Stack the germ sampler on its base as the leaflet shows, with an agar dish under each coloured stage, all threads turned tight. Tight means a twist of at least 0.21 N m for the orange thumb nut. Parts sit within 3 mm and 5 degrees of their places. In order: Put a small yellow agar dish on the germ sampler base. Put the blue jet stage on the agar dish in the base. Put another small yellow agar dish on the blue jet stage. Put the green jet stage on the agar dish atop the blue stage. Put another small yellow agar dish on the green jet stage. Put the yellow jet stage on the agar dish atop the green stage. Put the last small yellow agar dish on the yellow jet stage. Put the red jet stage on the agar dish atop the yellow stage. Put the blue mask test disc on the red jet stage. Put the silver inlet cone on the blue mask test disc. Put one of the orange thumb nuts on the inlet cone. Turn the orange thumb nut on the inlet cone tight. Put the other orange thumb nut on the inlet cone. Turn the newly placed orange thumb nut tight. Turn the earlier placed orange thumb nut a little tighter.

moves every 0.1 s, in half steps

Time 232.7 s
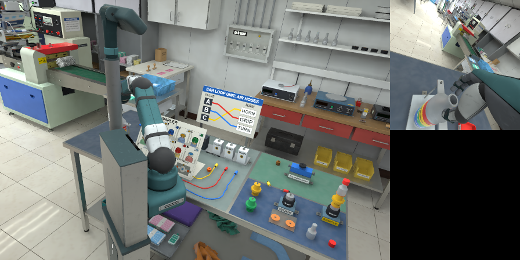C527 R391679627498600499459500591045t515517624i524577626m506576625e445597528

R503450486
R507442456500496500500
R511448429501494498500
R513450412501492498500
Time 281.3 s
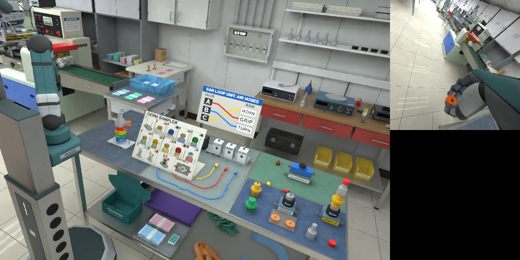C527 R288674638500600501462499592019t515527624i525559626m507562626e329565550

B499500489
B501500478
B501500466
R501498498 B500500455
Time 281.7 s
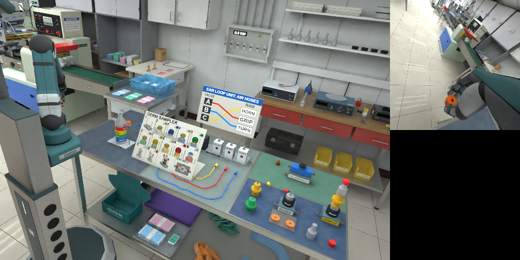C527 R297674641500600501469499595019t515527624i525559626m507562626e330565550

B500500444
B500500435
R501500498 B500500428
B500500423
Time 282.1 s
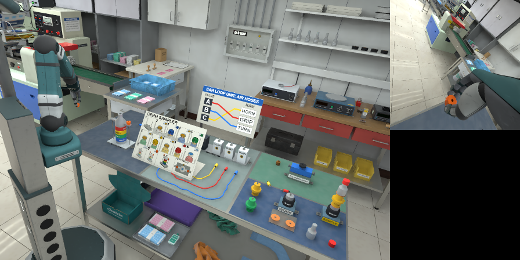C527 R321674645500600501487499599019t515527624i525559626m507562626e335565549

B500500420
B500500419
R503500499500502500500 B500500419
B500500422
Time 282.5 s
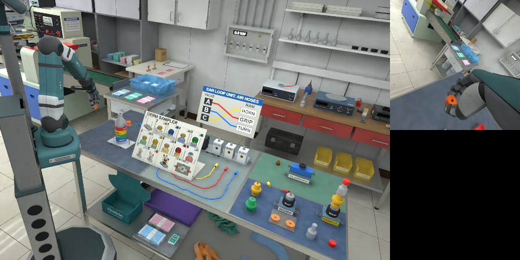C527 R349674643500600501511499599019t515527624i525559626m507562626e341565547

B500500427
R500498500 B500500434
B500500442
B500500452
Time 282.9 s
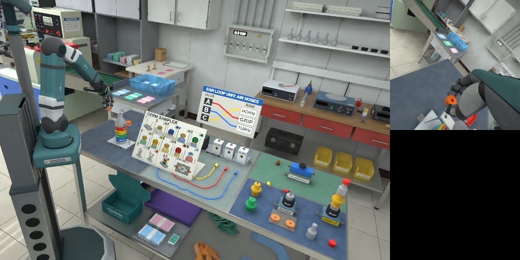C527 R371674637500600501529499596019t515527624i525559626m507562626e346565543

R497500501 B500500463
B500500475
B500500488
R500500500500500500500
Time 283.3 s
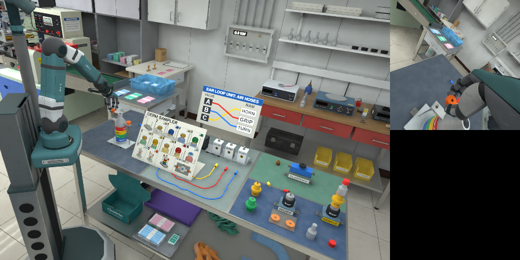C527 R378674634500600501535499594019t515527624i525559626m507562626e348565542

hold
hold
R500500500
hold
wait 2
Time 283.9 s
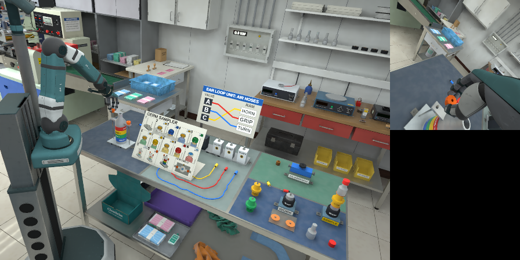C527 R378674634500600501535499594019t515527624i525559626m507562626e348565542

R496506503
R494514504500498500500
R494528504
R496538503498498499500
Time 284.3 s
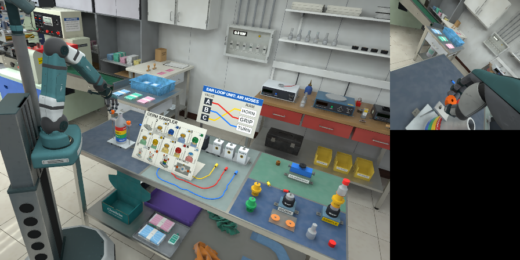C527 R377678635500600500534500594019t515527624i525559626m507562626e348566544

R497528501
R497512501
hold
hold
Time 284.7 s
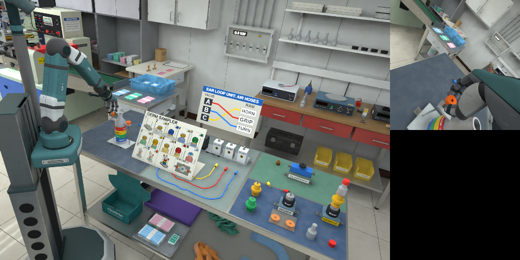C527 R377681635500600500533500594019t515527624i525559626m507562626e349566547

Rt503512497i497492497m499494497
hold
R501498498
R503498499
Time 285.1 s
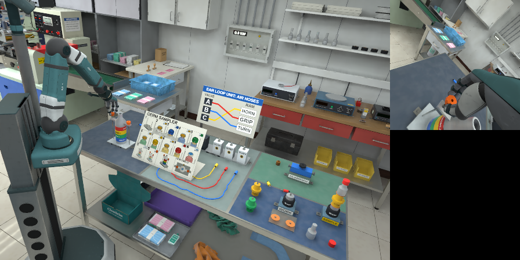C527 R377680635500600500533500594019t516527624i524560626m505561625e349566547

hold
hold
hold
R497510496
R496520494t500512497
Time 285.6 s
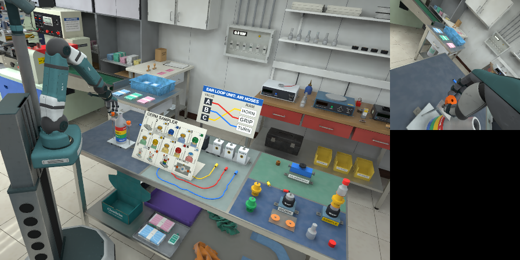C527 R377681635500600500533500594019t516527624i524560626m505561625e349566547

R496522495
R498518499
R498514499t501513497
Rt502515496
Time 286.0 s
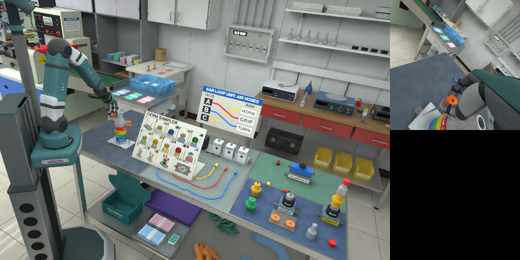C527 R376683634500600501533499594019t515527624i524559626m505561624e350567549

Rt502517496i498491498m501494498
hold
Ri498491497
R501508498
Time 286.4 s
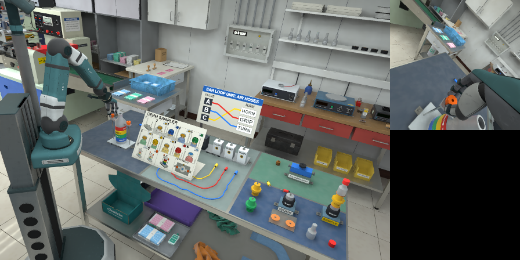C527 R376683635500600501533499594018t515527624i524559626m506561624e350567549

R503506499
R503506499499502502500
R502506496
R500506496
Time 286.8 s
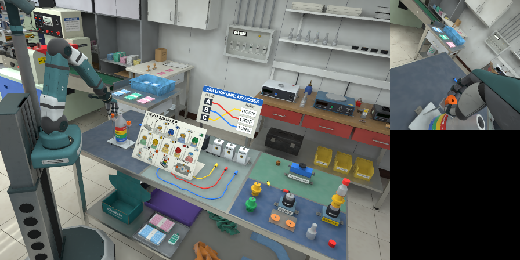C527 R377683634500600500534500594018t515527624i524559626m506561625e350567549

R497506496
R495506497498498499500
R494506499
R495506502
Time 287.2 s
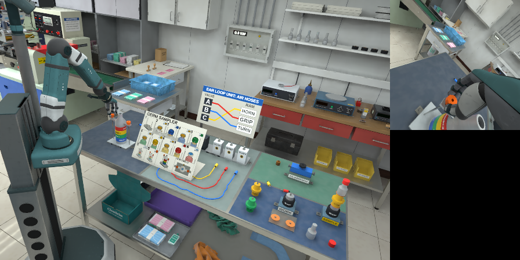C527 R376683634500600500534500594018t515528624i524560626m506562625e350567548

R496506503
R501506503500500500500
R503506504
R504506502
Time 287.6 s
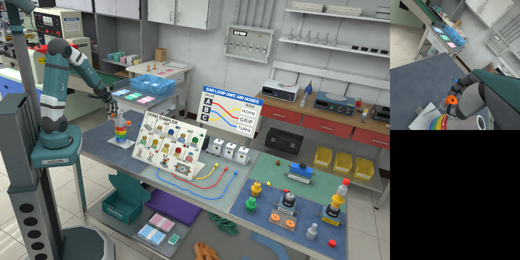C527 R376683635500600500534500594019t515527624i524559626m506562625e350567549

R504506500
R501506498
R498506499
R498510499
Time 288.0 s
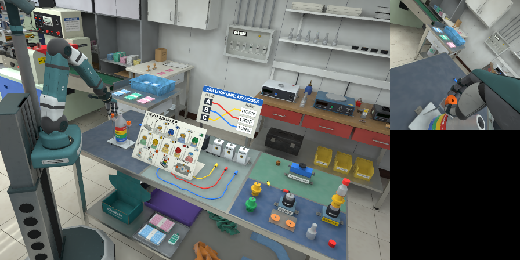C527 R376683634500600500534500594019t515527624i524559626m506562625e350567549

R498512499
R498512499
hold
hold
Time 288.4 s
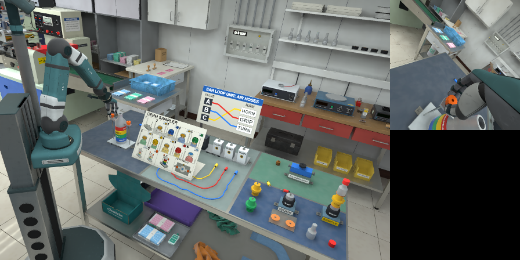C527 R376683634500600501534499594018t515527624i524559626m506562624e350567549

R502508501
R503506499
R504506497
R505506496500502500500
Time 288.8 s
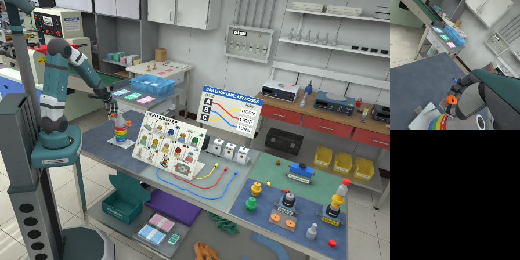C527 R377683634500600500534500594019t515527624i524559626m506562625e350567549

R501506494
R496506494
R493506496497498501500
R494506499
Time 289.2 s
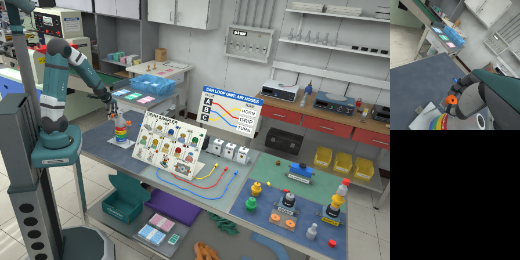C527 R376683634500600501534499594018t515528624i525560626m506562625e350567548

R495506504498498499500
R497506505t501517495i498490497
R499506506
R504504506
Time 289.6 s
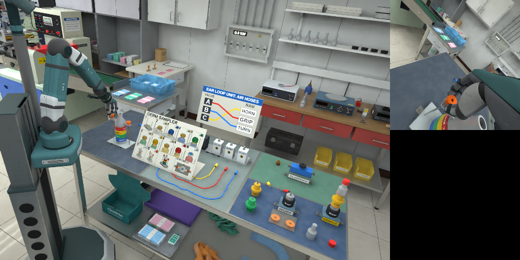C527 R376684635500600500533500594018t514527624i525559626m506562625e350567549

R508500502500502500500t501512497i498493498m500495499
R507500499t502514496i498493497m500495498
R503500499t502516496i498491497m500494498
R499500497t502518495m500493497
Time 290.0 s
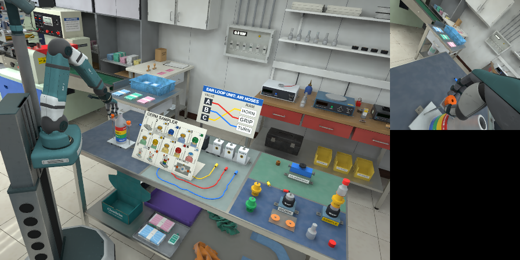C527 R376684635500600500534500594019t515527624i525559626m506562625e350567549

R498502499t501518495i497491497
R500506500t501515496i497492497m500494497
Rt501512497i498493498m500495498
Rt501514497
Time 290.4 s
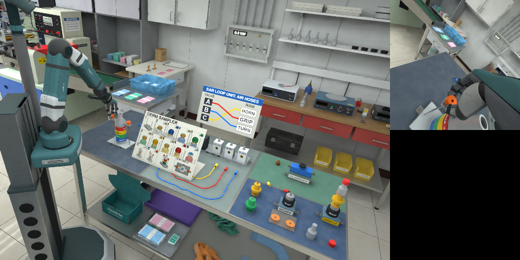C527 R376685634500600500534500594019t515526624i525559626m506562625e350567550

Rt502516496i498492498
Rt502518495i498491497m500494498
Rt501514497i498493498m500495499
Rt500505499i499498499m500498499
Rt500499500i500502500m500501500
R501502498t500497500i500504500m500504500
Rt500495500i500505500m500505500
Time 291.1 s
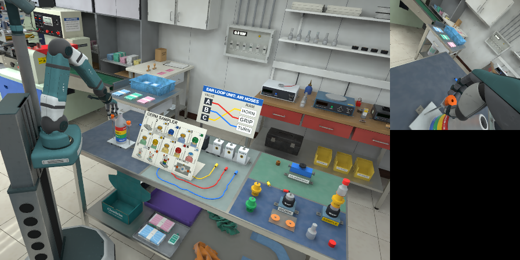C527 R376685634500600500534500594024t514524625i525562626m506564625e350567550

Rt500489499i501514499m500513500
Rt501494500i499515499m500510500
Rt501499500i499509500
Rm500501500
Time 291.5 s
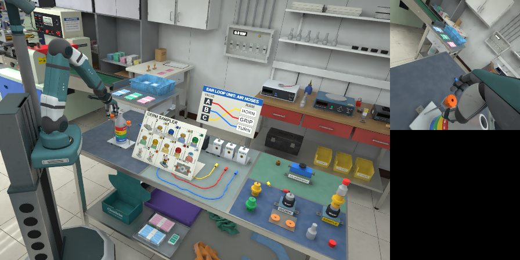C527 R376685634500600500534500594042t515518625i525576626m506575625e350567550

Rt500502500i499499500
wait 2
R501498503
R505500512
R510502521
